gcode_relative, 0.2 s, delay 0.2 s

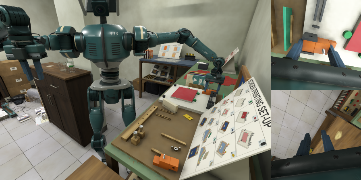R 367 -254 293, 1 0 -100, -1 100 0, 29. L 142 724 64, 0 -1 -100, -66 -75 0, 62. Base. Camera 885 87 450, -90 10 -42, 12 99 -1

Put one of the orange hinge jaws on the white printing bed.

T2 G91 G1 X-0.1 Y0.3 Z-0.2 A0.2 B0.0 C0.0 S72.2
